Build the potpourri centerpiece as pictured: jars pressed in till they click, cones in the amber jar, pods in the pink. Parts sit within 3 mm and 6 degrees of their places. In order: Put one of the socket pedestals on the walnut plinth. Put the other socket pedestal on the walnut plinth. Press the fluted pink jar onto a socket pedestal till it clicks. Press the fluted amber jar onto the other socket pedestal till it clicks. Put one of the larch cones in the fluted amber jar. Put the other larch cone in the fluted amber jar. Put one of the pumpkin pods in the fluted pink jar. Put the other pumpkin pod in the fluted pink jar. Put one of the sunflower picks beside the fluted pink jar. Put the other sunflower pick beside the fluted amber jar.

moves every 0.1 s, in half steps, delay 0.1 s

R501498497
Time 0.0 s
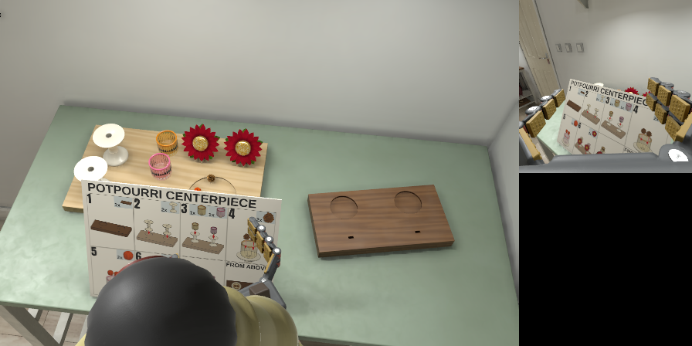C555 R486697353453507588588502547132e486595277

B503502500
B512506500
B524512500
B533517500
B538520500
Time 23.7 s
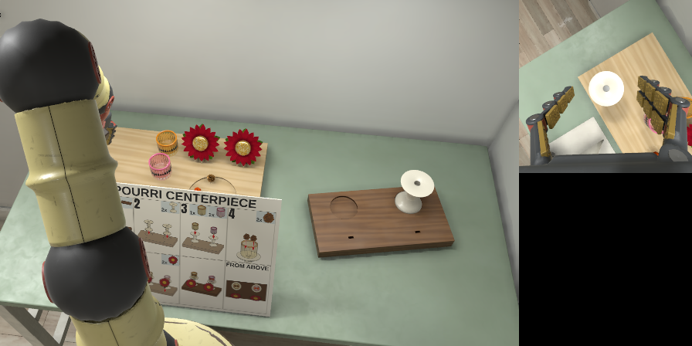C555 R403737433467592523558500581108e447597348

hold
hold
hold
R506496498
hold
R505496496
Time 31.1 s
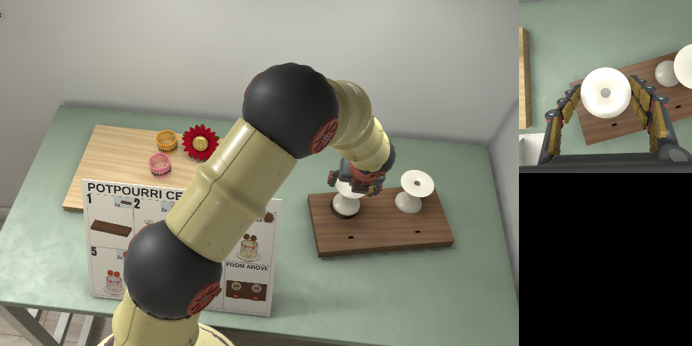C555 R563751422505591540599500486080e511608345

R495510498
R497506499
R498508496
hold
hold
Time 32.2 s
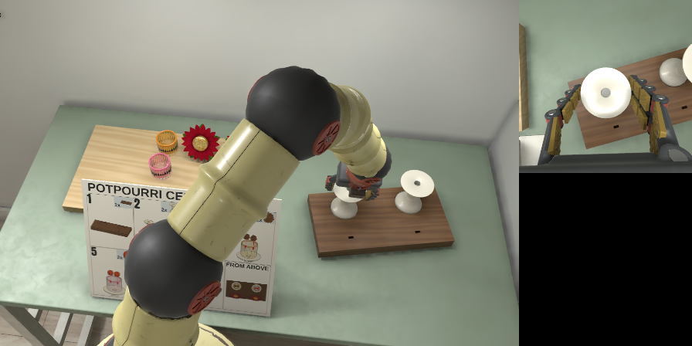C555 R562755422505591540599500486081e512610346

hold
hold
hold
R497492499
R497470499
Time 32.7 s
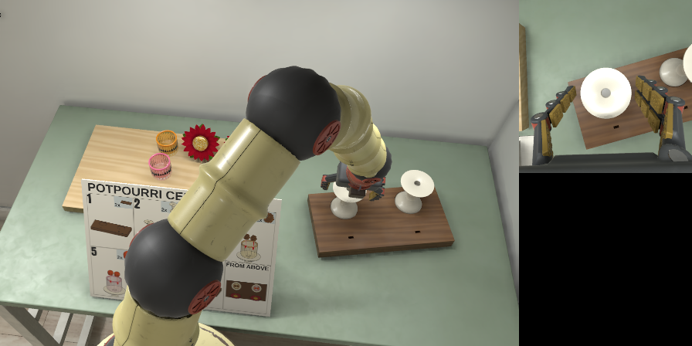C555 R562755422505591540599500486102e512610346

R493446499500500500468
R469432505500496500500
R439440509500490500500
R411456516500484500500
R391474521500480500500
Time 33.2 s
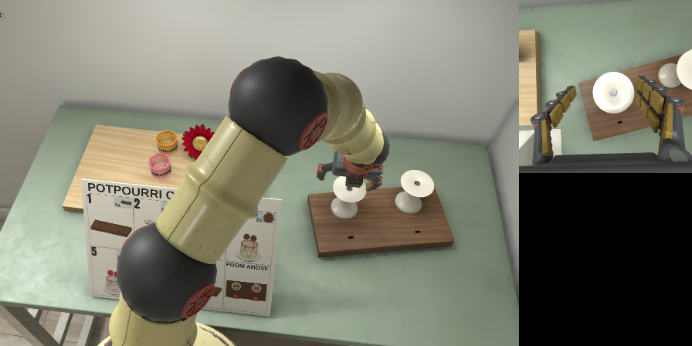C555 R556744423505591540599500489100e506603342

R384486524500478500500
R382490525501478502500
R381492523501478502500
R381494523503478501500
R381496523503478501500
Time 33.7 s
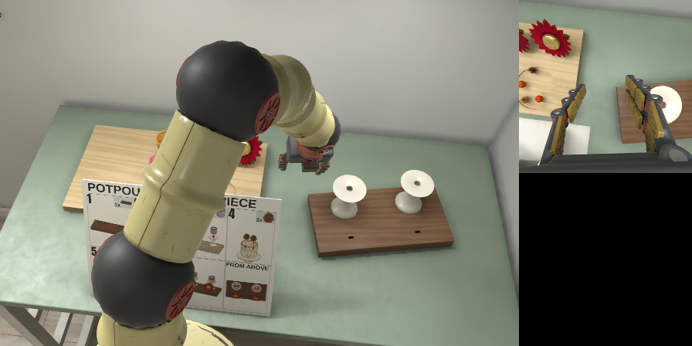C555 R528741429498591541600500506070e493598342

R381496523501480502500
R381496523501480502500
R381498523501478502500
R384500524502478504500
R383502522502478504500
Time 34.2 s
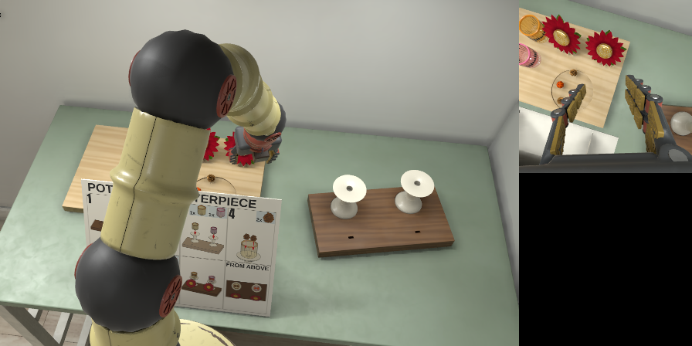C555 R498741435491591540597499524070e481597344

R384504524503478503500
R384508524503478501500
R384512524501478502500
R386514523501480502500
R386516523502480504500
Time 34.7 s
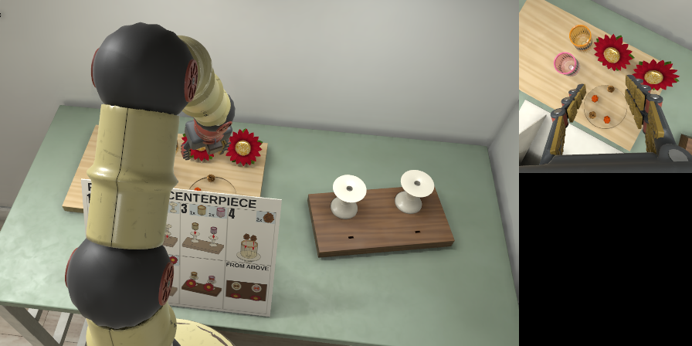C555 R469743441483591538591499542070e471599349

R389518522502480504500
R408516518501482502500
R430512515503486501500
R463504510
hold
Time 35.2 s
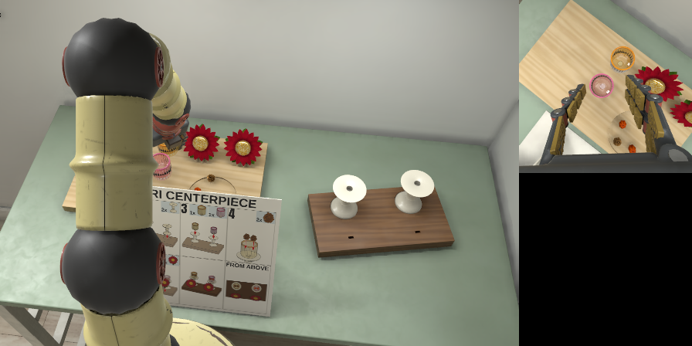C555 R444748446477591535583499555070e461603356

R502494499
hold
hold
hold
hold
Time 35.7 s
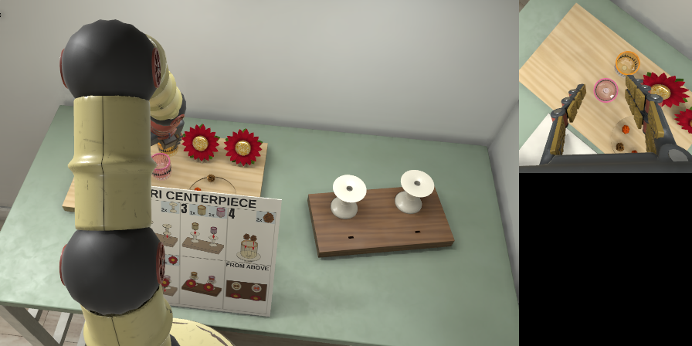C555 R442748447476590536583500556070e461604357

R506498498
hold
hold
hold
R500516500
R500538500
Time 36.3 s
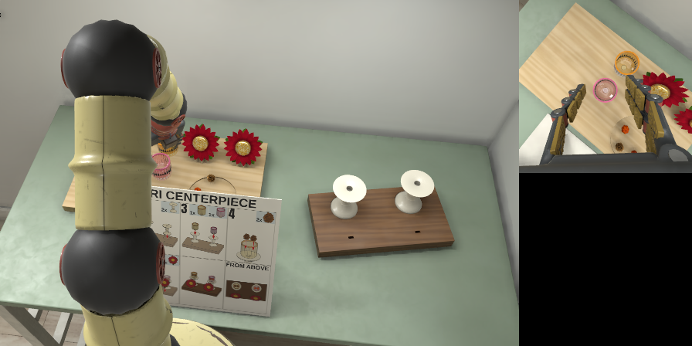C555 R442748447476590536583500556070e461604357

R499554498
R499554498
R500550496
R502546495
R503538497
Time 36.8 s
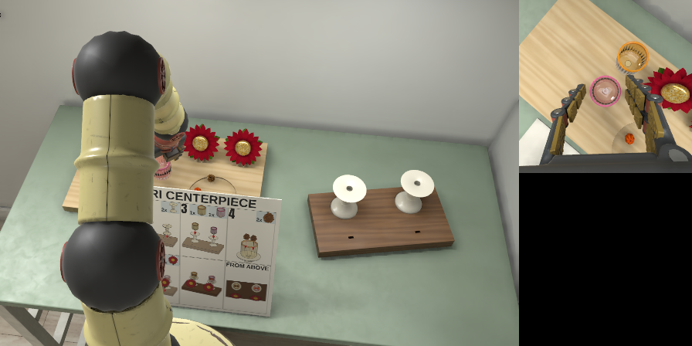C555 R442762447476590535583500556070e460612362

R501530497
R502516499
R501504497
hold
R500496496500498500470
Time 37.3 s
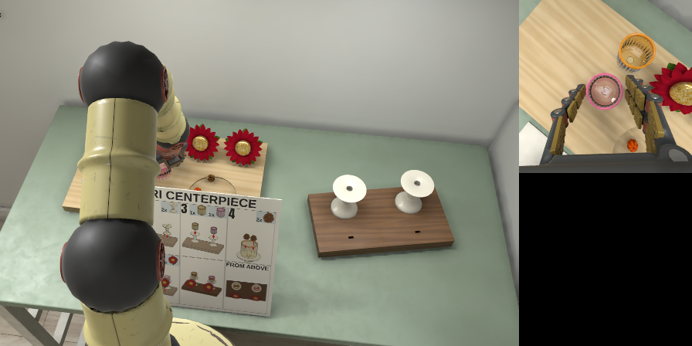C555 R442767448476590536583500556070e460618364

hold
hold
hold
hold
hold
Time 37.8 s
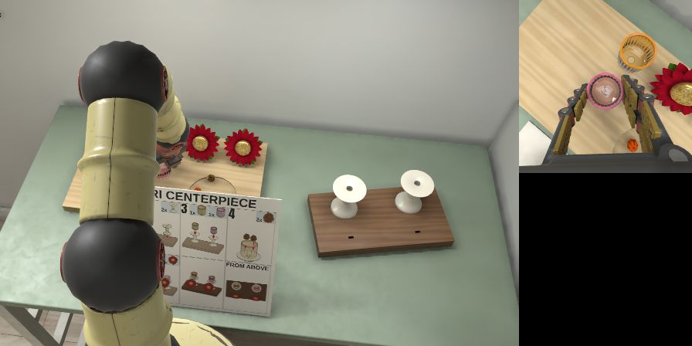C555 R441768447476590535582500557054e460618364

hold
hold
R504494498
R504478498
R507458497501502502500
R522444495501504502500
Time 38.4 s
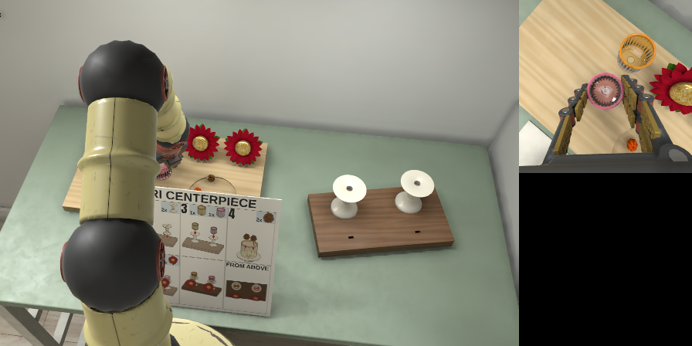C555 R442767447476590535582500557054e460617364

R541442489500508500500
R567444484500512500500
R588444482500516500500
R602444478500518500500
R602440480500518500500
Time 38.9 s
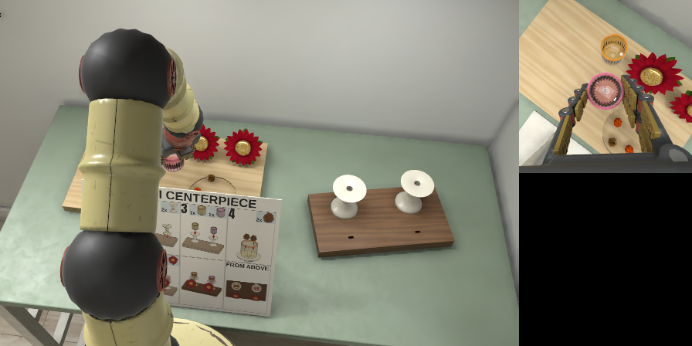C555 R454753445478590538587500550054e466607357

R602444478497518499500
R602446480497518499500
R606452478499518498500
R608458477500518500500
R612464476499518498500
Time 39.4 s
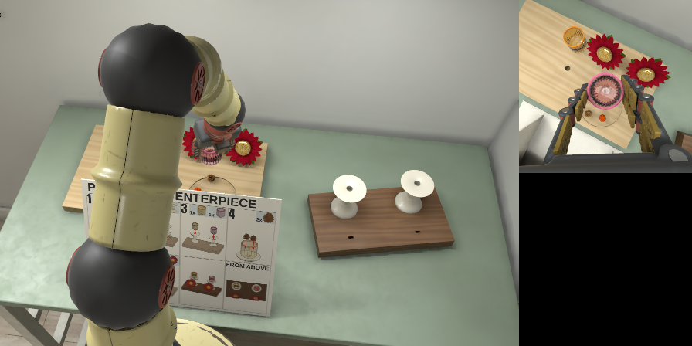C555 R479740440484590540593500536054e475597347

R614470477499518498500
R614478477499520498500
R614486477500520500500
R614492477499518498500
R616496476499518498500
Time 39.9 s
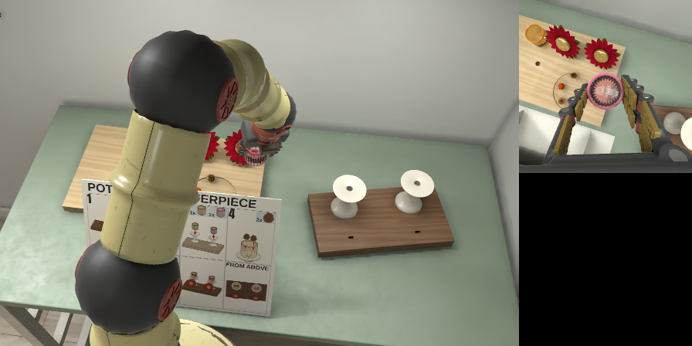C555 R507734435490590542598501521054e484595341

R613498475499518498500
R613498475499520498500
R614496477501520497500
R614496477501518497500
R613498475499518498500
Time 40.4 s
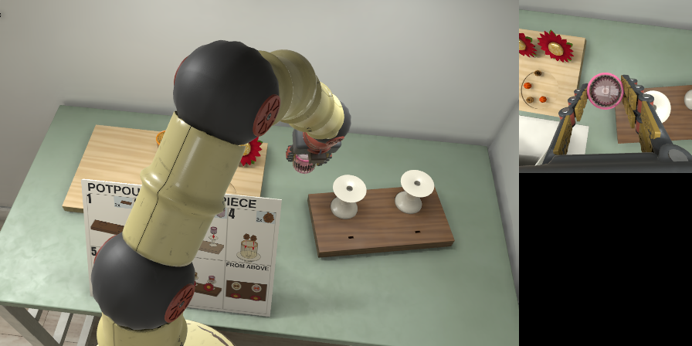C555 R536734429497590543600501505054e495597339

R612498476499518498500
R612498476499518498500
R612496476501518497500
R612496476502520499500
R612498476502520499500
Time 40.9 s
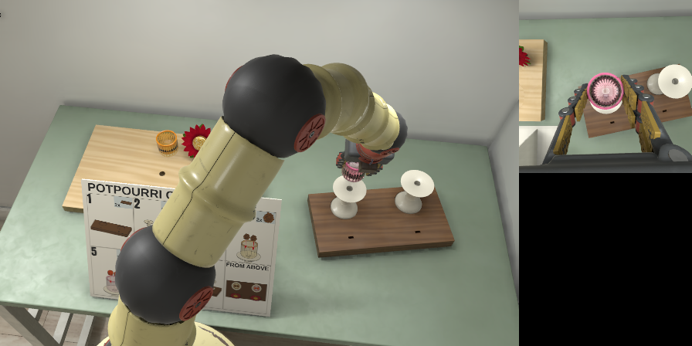C555 R565734424504590543600500490054e508601339

R612498476499518498500
R610498477499518498500
R602498480499516498500
R591500483501514497500
R562504493501510497500
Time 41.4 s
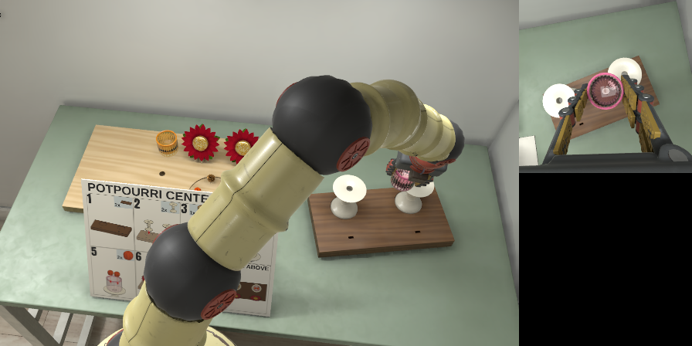C555 R593735418510590542597501475054e521607339

R534508503501506497500
R512504508
R502500504499502498500
hold
hold
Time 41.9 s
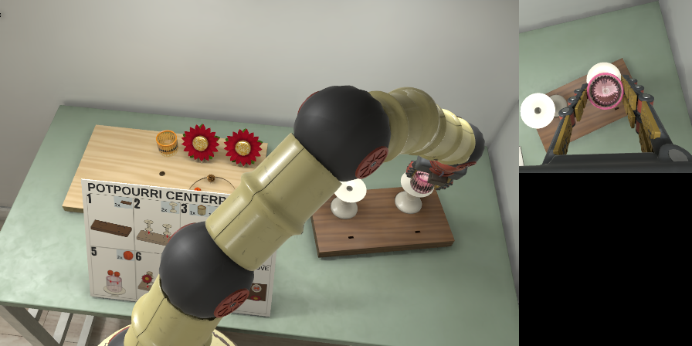C555 R603737418513590541596500470054e525611340

hold
hold
R497494497
R495494498
hold
R495494498
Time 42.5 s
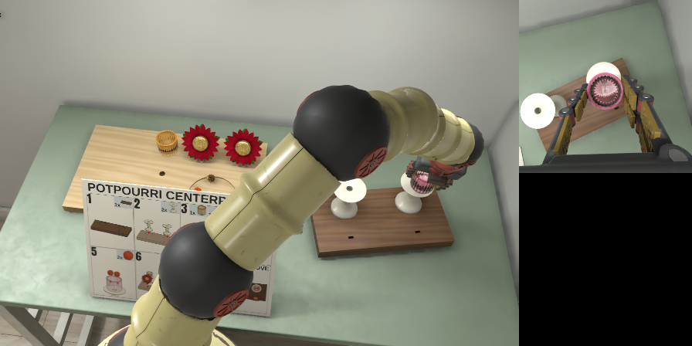C555 R603737418513590541595500470054e525611340

hold
hold
hold
R503500516
R505504533
R508510538
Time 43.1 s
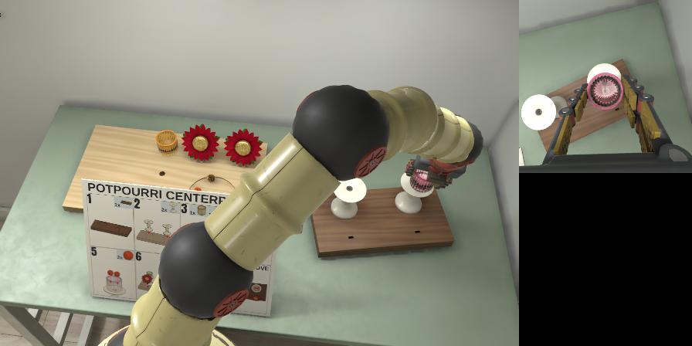C555 R603737420513590541595500470054e525612341

R504510529
R501508513
R498508501
R498508496
R498510496
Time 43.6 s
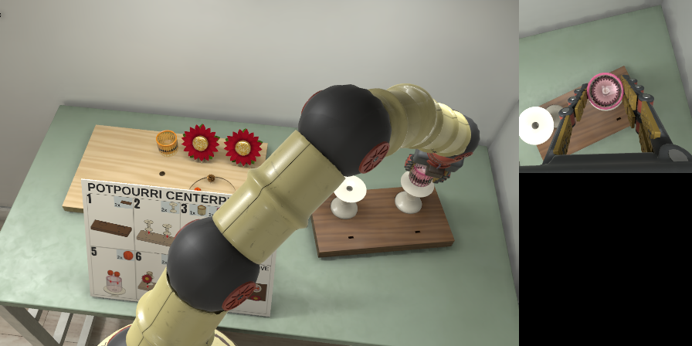C555 R604741426513590541595500470054e528616345

R499510498
R497514499
R497516499
R497516499
hold
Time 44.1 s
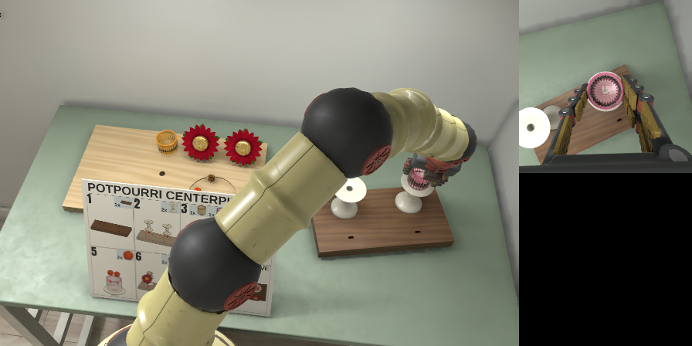C555 R604744425513590541595500470054e529618346

hold
R497508499
R497502499
R497498499
R497492499
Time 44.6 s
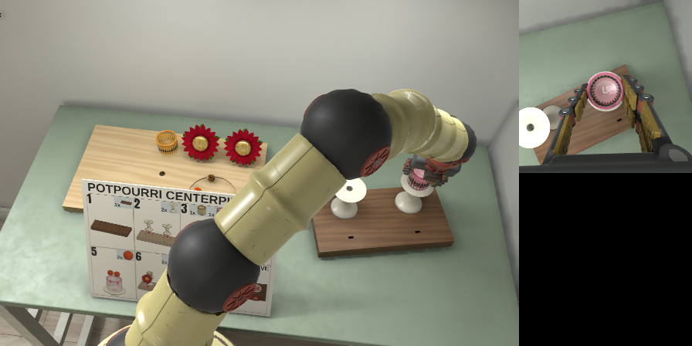C555 R604744425513590541595500470054e529618346

hold
hold
R497496497
R497500497502500499520
hold
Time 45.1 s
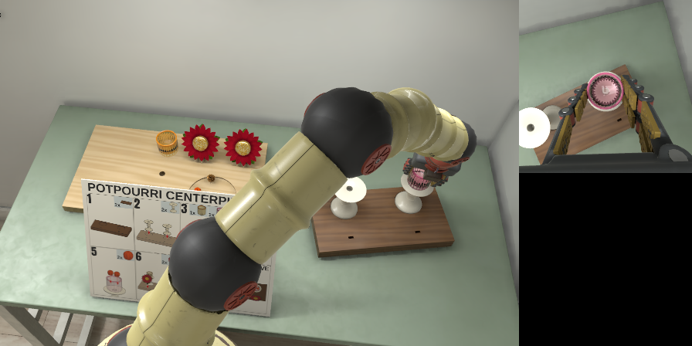C555 R604744426513590541595500470054e529618346

R499500498
hold
hold
hold
hold
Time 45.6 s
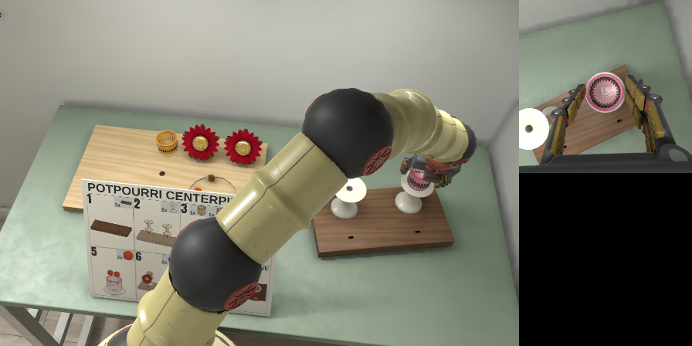C555 R604744426513590541595500470073e529618346

R497496497
R497492497
R497472499
R497446499500498500496
R489426500
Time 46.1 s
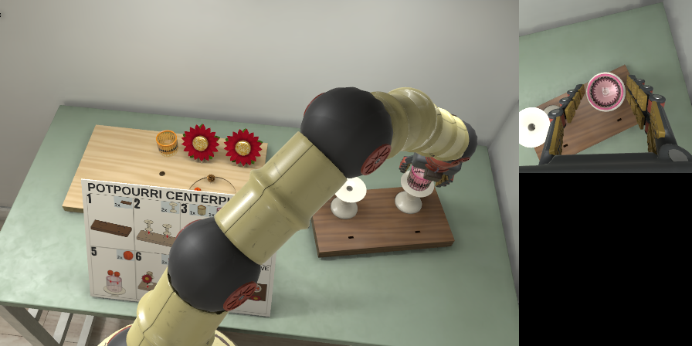C555 R604742426513590541595500470074e528617345

R475426502500494500500
R443442514500488500500
R414456522500480500500
R393466529498474501500
R390466528498472501500
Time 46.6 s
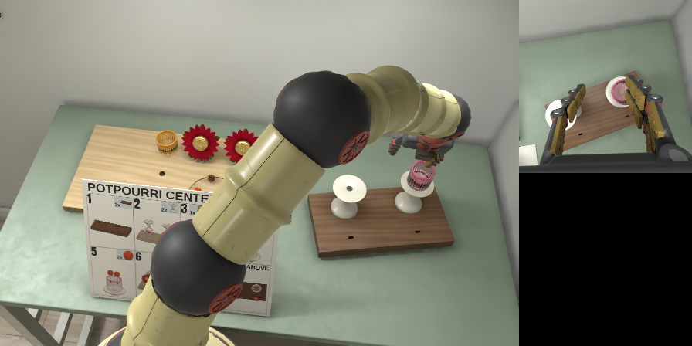C555 R592727429509590542598500480070e520608342

R389468526501472502500
R387470527501474502500
R387474527501474502500
R386476529499474503500
R386480528499472503500
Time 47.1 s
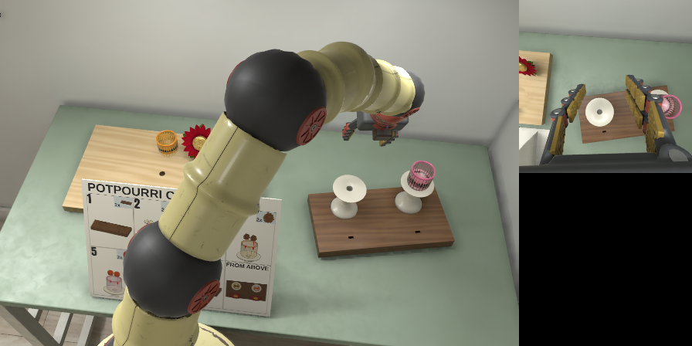C555 R564721436500590543600499503070e507600342

R386482529501472502500
R386488528501472502500
R386492528501474502500
R386494528500474500500
R384496528500472500500
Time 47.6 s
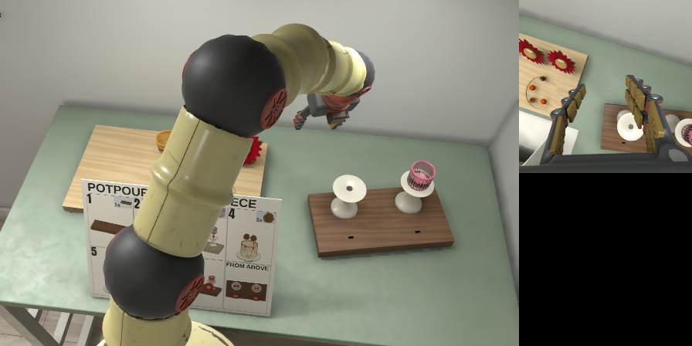C555 R536718444490590541597500525070e496597342

R384496528501472502500
R386496528501474502500
R387500527501474502500
R387506527501472502500
R387516527499472503500
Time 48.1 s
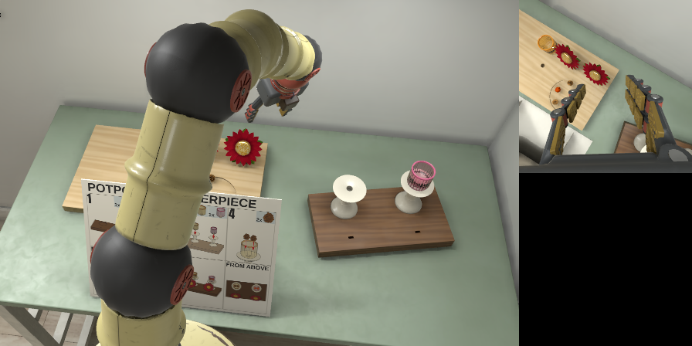C555 R507719451481591538588499547070e486596345

R389524526499472503500
R392532527501472502500
R396538525501474502500
R399548524501474502500
R401552523501474502500
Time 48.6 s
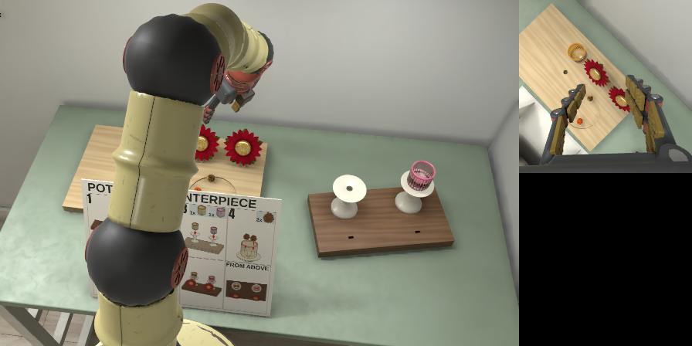C555 R480727458472591531575500566070e479600354

R403556522501474502500
R405558521503474501500
R406558523503474501500
R409556522500474500500
R424546520500478500500
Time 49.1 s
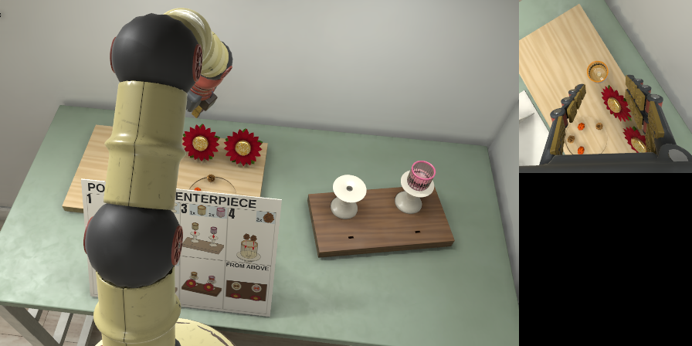C555 R455742465466591524557500582070e471609367

R445534513501484502500
R472516506
R493502499503498501500
R502496499
hold
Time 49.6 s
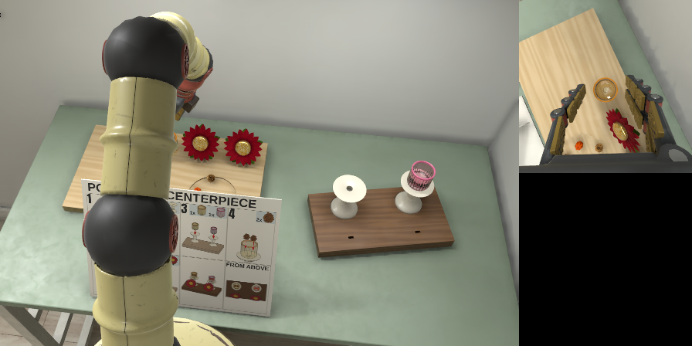C555 R445748467464591521549500587070e466615374

hold
hold
hold
R506496498
R507498497
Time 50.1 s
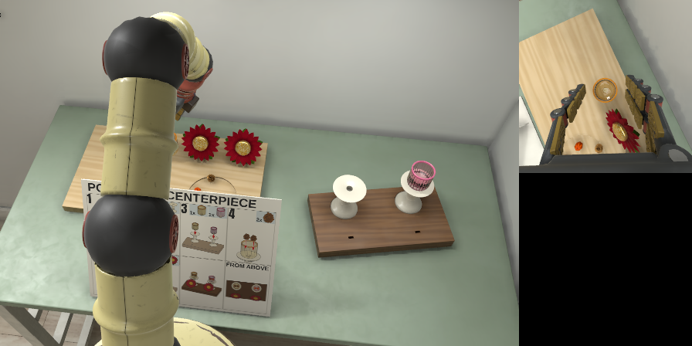C555 R445748468464591521549500587070e466616374

hold
hold
hold
hold
R497524497
R494552496
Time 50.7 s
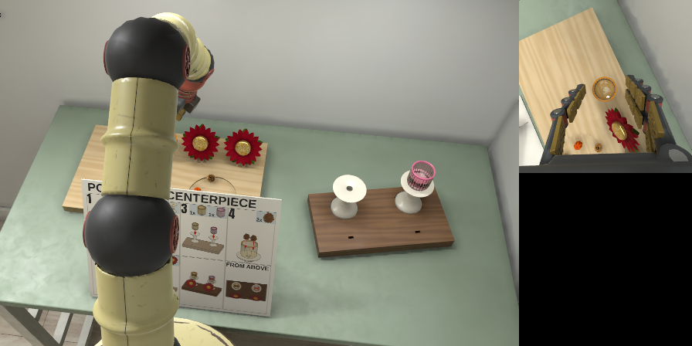C555 R445749468464591521549500587070e467616374

R493572494
R497566499
R501558497
R503544497
R503522497
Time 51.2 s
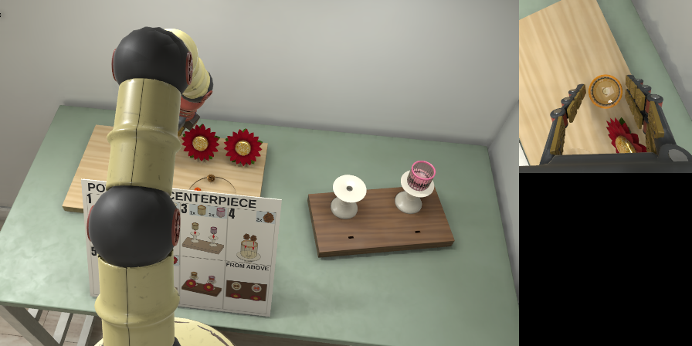C555 R444765467464591520549500587070e466625380

hold
hold
R501496497500500500470
R501498497
hold
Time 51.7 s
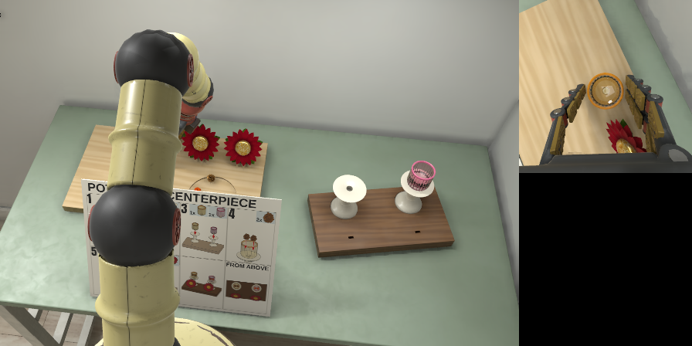C555 R444767467464591521549500587070e466627382

hold
hold
hold
hold
hold
